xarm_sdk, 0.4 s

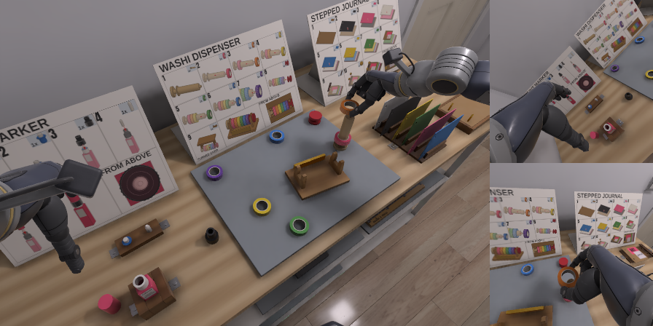R 611 -186 1016, 18 47 -86, 93 -36 0, 26, tips 15 18 124, 15 73 126, 6 45 63, -10 42 56, -22 41 51. L 392 422 1170, 0 0 -100, -100 0 0, 96, tips 15 12 123, 21 -106 124, 4 -106 125, -13 -107 122, -28 -104 102. Base. Camera 148 257 1507, 60 -18 -78, -33 -94 -3
right.set_servo_cartesian([610.9, -185.6, 1016.0, 179.9, -30.1, 69.1])
right.set_gripper_position(231)
right.move_thumb(14.8, 17.9, 124.4)
right.move_index(15.2, 73.2, 125.7)
right.move_middle(6.3, 44.8, 63.0)
right.move_ring(-10.3, 42.2, 56.3)
right.move_little(-21.7, 41.5, 51.3)
left.set_servo_cartesian([392.0, 422.4, 1169.5, 179.8, -0.1, -90.0])
left.set_gripper_position(850)
left.move_thumb(15.1, 12.0, 123.1)
left.move_index(21.1, -105.7, 124.2)
left.move_middle(4.0, -106.2, 125.3)
left.move_ring(-12.5, -106.9, 121.5)
left.move_little(-28.1, -104.4, 102.2)
base.move(0.0, 0.0, 0.0)

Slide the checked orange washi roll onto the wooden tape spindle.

right.set_servo_cartesian([609.0, -196.7, 1002.3, 180.0, -30.0, 69.1])
right.set_gripper_position(99)
right.move_thumb(15.8, 25.4, 123.4)
right.move_index(16.2, 64.8, 124.2)
right.move_ring(-10.6, 42.2, 56.1)
right.move_little(-21.3, 41.4, 51.3)
left.set_servo_cartesian([392.7, 422.9, 1169.8, 179.8, -0.2, -90.0])
base.move(0.0, -0.1, 0.0)
